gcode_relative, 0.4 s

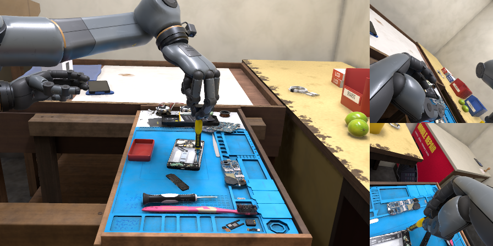R 748 -164 130, 0 -8 -100, 33 -94 8, 4, tips 17 34 123, 24 55 124, 6 56 124, -14 43 56. L 540 26 149, 89 -45 -6, -46 -89 -5, 42, tips 17 -17 124, 26 -76 124, 6 -75 124, -13 -41 66. Camera 451 -746 353, 39 85 -36, 91 -40 3

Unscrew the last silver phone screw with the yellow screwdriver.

T1 G91 G1 X-2.1 Y-1.7 Z-0.6 A0.0 B0.0 C0.0 S0.0
T2 G91 G1 X0.0 Y-0.1 Z0.0
